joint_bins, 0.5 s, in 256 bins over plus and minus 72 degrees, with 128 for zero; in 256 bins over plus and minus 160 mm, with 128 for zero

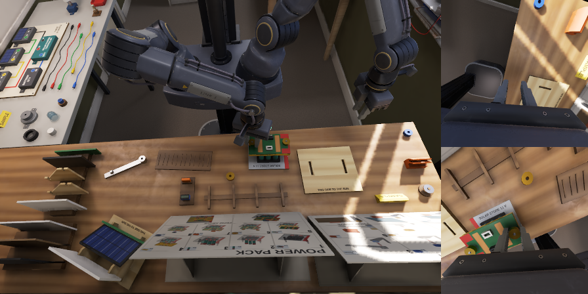R joints -18 61 38 96 -56 62 -74, 370 103 942, 0 0 -100, -38 -93 0, 24. L joints 36 10 -5 114 -20 44 -108, 302 450 982, 0 0 -100, 99 17 0, 27. Torso joints 576. Base. Camera 787 77 1659, -49 -10 -87, 0 99 -11

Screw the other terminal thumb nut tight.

116 122 110 128 143 118 221 35 128 128 128 128 128 128 128 62 128 128 128 128
